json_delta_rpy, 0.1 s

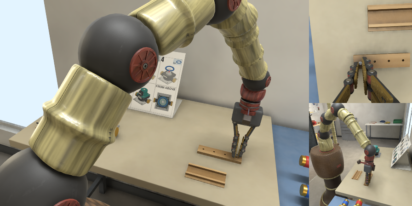R 685 -121 34, -9 -3 -100, -27 96 0, 8. Base. Camera -78 -266 618, 72 49 -49, 58 -81 4

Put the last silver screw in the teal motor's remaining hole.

{"arm": {"position": {"x": -0.1, "y": 0.5, "z": 2.7}, "grip": 0.00}}
